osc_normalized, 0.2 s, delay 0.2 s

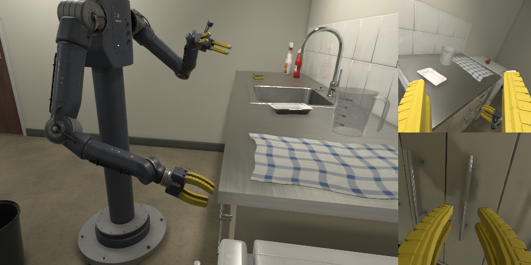R 600 -435 54, 94 4 -33, 33 1 94, 39. L 553 70 555, 68 -73 -7, -65 -65 40, 110. Camera 699 -1206 586, -17 92 -35, 98 19 2

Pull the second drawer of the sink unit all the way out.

[0.109, -0.001, -0.041, -0.006, 0.011, -0.013, 1.00, 0.000, 0.000, 0.000, 0.000, 0.000, 0.000, -1.00]
